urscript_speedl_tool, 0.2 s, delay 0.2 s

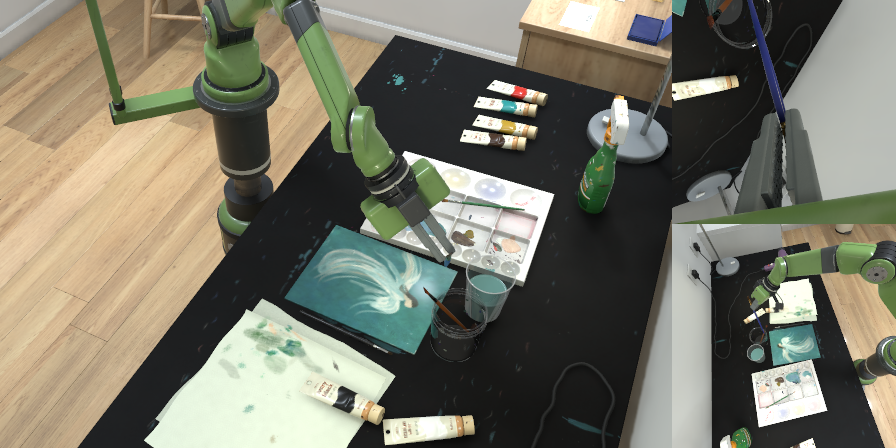R 160 786 663, 58 77 -26, 80 -47 38, 6. Camera 1052, 0 73 68, 100 0 0

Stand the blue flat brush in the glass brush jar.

speedl(in_tool([-0.014, 0.080, 0.048, 0.11, 0.05, -0.71]), a=5)
rq_move(255)
